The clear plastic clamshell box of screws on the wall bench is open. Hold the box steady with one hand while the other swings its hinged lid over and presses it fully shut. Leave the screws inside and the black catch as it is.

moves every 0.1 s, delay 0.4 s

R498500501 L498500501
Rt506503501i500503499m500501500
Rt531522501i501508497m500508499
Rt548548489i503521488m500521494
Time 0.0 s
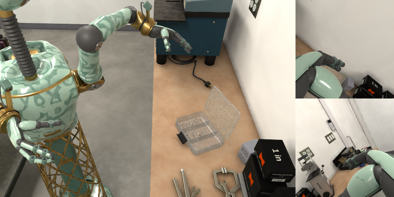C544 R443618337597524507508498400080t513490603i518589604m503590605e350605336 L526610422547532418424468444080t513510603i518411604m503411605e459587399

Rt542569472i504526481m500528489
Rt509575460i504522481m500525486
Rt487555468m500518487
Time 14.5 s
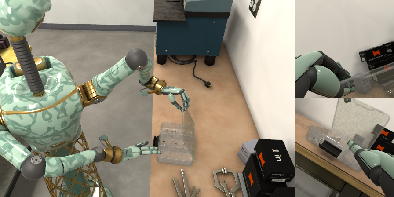C544 R493717391538586535592461495023t547587563i522618584m504628586e412667348 L532677417542565436420560509000t513468604i517456605m503456604e492619421

L486523502509511493500
R498497500 L490517501508507494500
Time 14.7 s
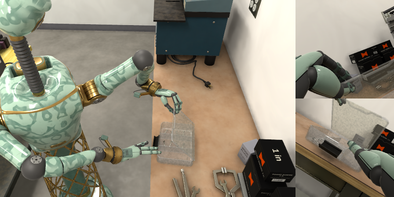C544 R493717391538586535592461495024t547587563i522618584m504629585e412667348 L524684418538566435429566526000t513468604i517456605m503456604e496625428

R497490499i500503496 L493512501506504496500
R494488499m499497503 L495508500504503498500
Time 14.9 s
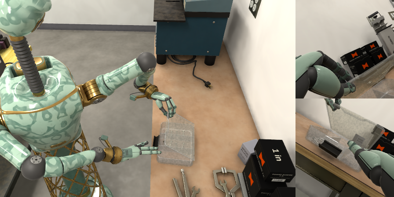C544 R493717391538586535592461495024t547587563i522618584m504628586e412667348 L521689419536567436435568535000t513468605i517456605m503456604e499631432

R489492501i500502497m500501499 L496506500503502499500
R487499502m501503497 L497505500502502500500
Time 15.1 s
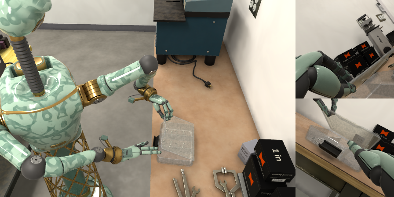C544 R493716391538586535592461495023t547587563i522618584m503627588e412667348 L519693419537569438442569543002t513470605i517456605m503454605e500634433

R488507501 L497504500502502500500i500504499
R491513501 L497504500503501500500
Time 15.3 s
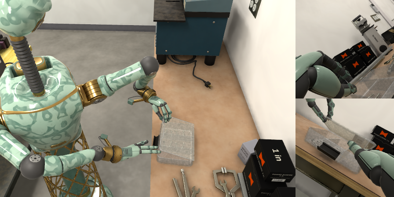C544 R491713391537586535592462495022t547587563i522619584m503625589e412664346 L519695419537570439444569545003t513471605i517456605m503454605e500635434

R497516501m500501499 L497504500502501500500
R501513500 L498503500502501500500
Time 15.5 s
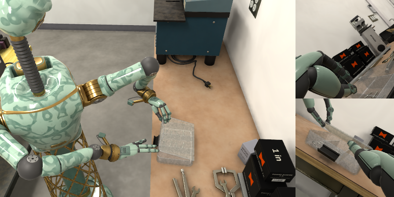C544 R489713391537586535592462495023t547587563i522618584m503627588e411664345 L518696419537570439444569546004t513471605i517456605m503454605e501636434

R502508500 L498503500502501500500
R502504500 L498504500502501500500
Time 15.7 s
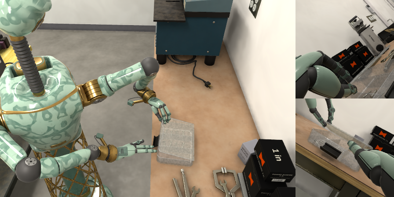C544 R488717391537586535592462495023t547587563i522618584m504628586e410666344 L518697419537571440446569548004t513472605i517455605m503453605e501636435

R502501500 L498504501502501500500
L498502501502501500500t498486495
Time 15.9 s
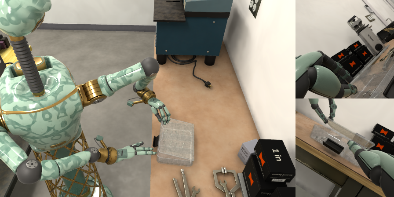C544 R488719391537586535592462495024t547587563i522618584m504629586e410669345 L518697419537571440446569549005t514472605i517455605m503453605e501637435

L498501501
hold
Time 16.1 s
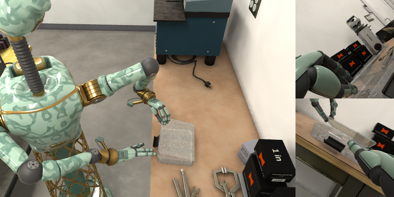C544 R489720391538586535592461495024t547587563i522618584m504629586e410670346 L518698419538572441447569550005t514472605i517455606m503453605e501637435

hold
L498502501501501500500t499490497i500504499m501504499
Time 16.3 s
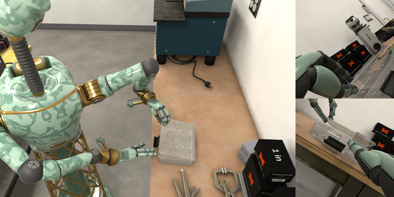C544 R489720391538586535592462495024t547587563i522618584m504629586e410670346 L518699419538572442448569551005t514472605i517455606m503453605e501638435

Rm499501499 L497504501502501500500t499497499i500501499m500501499
L496504500504501501500t500501500i500499500m500499500
R499500500 L496503500506501502500t500502500i500498500m500498500
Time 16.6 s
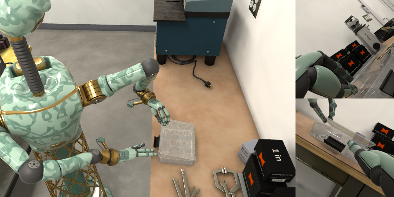C544 R489720391538586535592461495024t547587563i522618584m504629586e410670346 L518699419538572442448569551005t514472605i517455606m503453605e501638435

L495500500508501502500t500502500i500497500m500497500
L494498499509501502500t500503500i500496500m500496500
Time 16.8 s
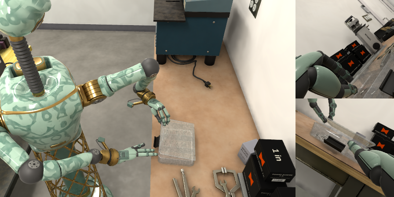C544 R489720391538586535592462495024t547587563i522618584m504629586e410670346 L517699419538572442449569552006t514472605i518454606m503452606e501638436

R499500500 L492498500509501502500t500502499i500495499e497488491
Rm501500500 L490499501508501501500t499500499e497490495
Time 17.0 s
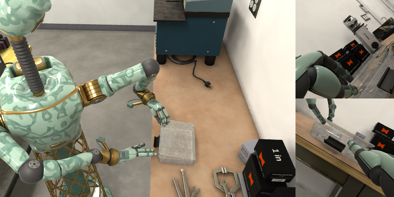C544 R489720391537586535592462495024t547587563i522618584m503629585e410670346 L517700419537574444448566554009t514474606i518453606m503451605e501637434

R499500501 L489500503506501501500i500498500e498493499
R500500501 L490501504505500501500t499498500e498496501
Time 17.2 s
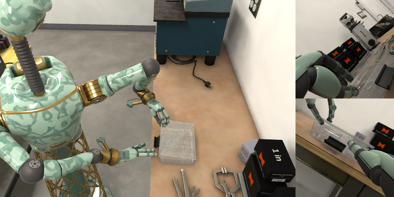C544 R490720391537586535592462495024t547587563i522618584m503629585e410670346 L516700419536578449448562559012t514475605i518451606m503450605e501635432

L493501503t500498500
Lm501500500
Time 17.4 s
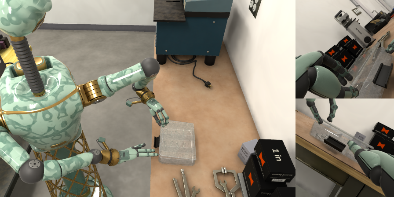C544 R490720391537586535592462495024t547587563i522618584m503629585e411670346 L514700419534583455447556564016t513477605i518448605m503447605e500633431

hold
hold
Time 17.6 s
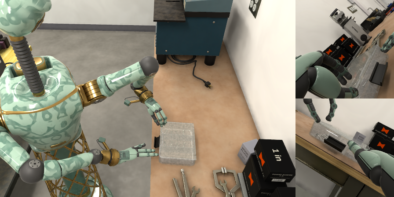C544 R490720391537586535592462495024t547587563i522618584m504629585e411670347 L513700420534584458447554566016t513476605i518447605m503447605e500632431

L498499500
hold
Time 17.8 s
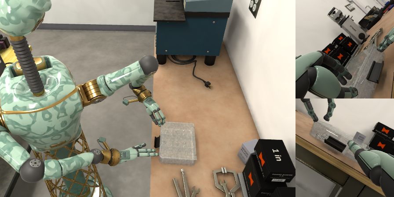C544 R490720391537586535592462495024t547587563i522618584m504629585e411670347 L512701421534585459447553566015t513475605i518447606m503447605e500632431

R497499500
hold
hold
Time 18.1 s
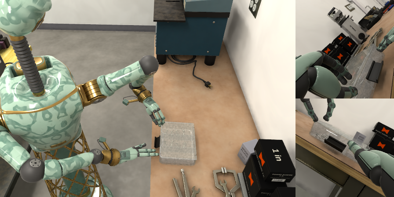C544 R490720391537586535592462495024t547587563i522618584m504629585e411670347 L512701421534585459447553566014t513474605i518447606m504447606e500632431

R498500500
hold
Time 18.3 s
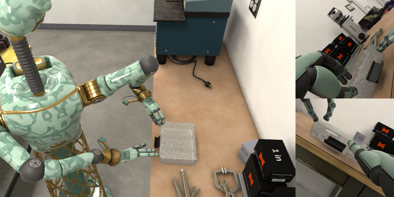C544 R490720391537586535592462495024t547587563i522618584m504629585e411670347 L512701421534585459447553566014t513474605i518447606m504447606e500632431

L499501499t500504500i500497500m500496500
L502505494500498500500t500512500i500488500m500488500
L504508490500495500500t500513500i500487500m500487500
L504510493500496500500
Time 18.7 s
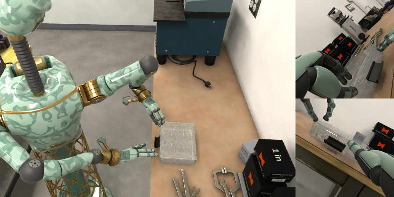C544 R490720391537586535592462495024t547587563i522618584m504629585e411670346 L512701421534585459447553566014t513474605i518447606m504447605e500632431

L503510498
R499500501 L501508500
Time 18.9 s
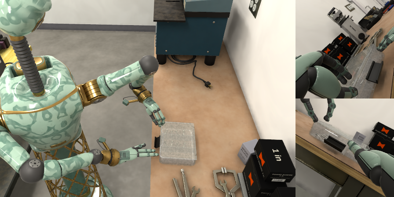C544 R490720391537586535592462495024t547587563i522618584m504629585e411670346 L513702419534585460445553565028t513481605i518440606m504440606e500632431

R500500501 L499507501
L498505501
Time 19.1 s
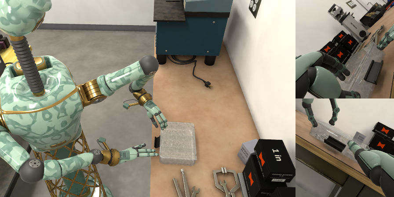C544 R490720390537586535592462495024t547587563i522618584m504629585e411670346 L514704417535585461444553564039t513486605i518435606m504435606e500633431

R500500500 L499505501m500502500
Li500502500
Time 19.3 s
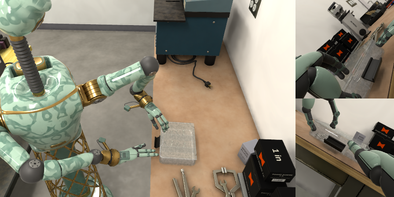C544 R490720391537586535592462495024t547587563i522618584m504629585e411670347 L514706417535585461444553564041t513488605i518434606m504433605e500634432

Lm500505500
Li500503499
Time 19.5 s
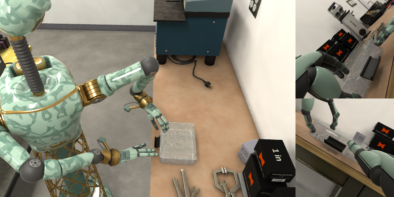C544 R490720391537586535592462495024t547587563i522618584m504629585e411670347 L514706418536584460444554563043t513488605i518432606m504431605e501635433

R500500500 L499504500m500506500
L499504500
